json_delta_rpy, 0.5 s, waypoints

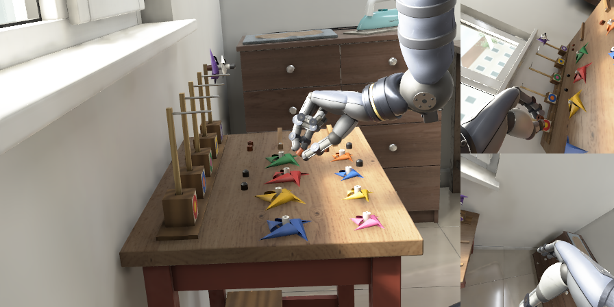R 545 -226 419, 0 0 -100, 100 0 0, 96, tips 15 -12 123, 21 106 124, 4 106 125, -13 107 122, -28 104 102. L 296 489 120, 53 39 -75, -85 27 -45, 5, tips 15 -36 124, 24 -55 126, 6 -57 125, -10 -41 60, -21 -41 54. Base. Camera -214 1243 393, 64 -71 -29, -76 -65 -8

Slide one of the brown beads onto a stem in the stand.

{"right": {"position": {"x": 0.0, "y": 0.1, "z": -0.1}, "thumb": {"thumb_x": 0.0, "thumb_y": 0.1, "thumb_z": 0.0}}, "left": {"position": {"x": 54.1, "y": 56.9, "z": 60.3}, "rotation": {"roll": 23.0, "pitch": -26.4, "yaw": -6.1}, "grip": 0.00, "thumb": {"thumb_x": 1.0, "thumb_y": -6.2, "thumb_z": -1.8}, "index": {"index_x": -1.0, "index_y": 4.1, "index_z": -0.9}, "middle": {"middle_x": -0.1, "middle_y": 2.4, "middle_z": -1.1}, "ring": {"ring_x": -0.1, "ring_y": -0.2, "ring_z": -0.2}, "little": {"little_x": 0.3, "little_y": 0.0, "little_z": -0.1}}}
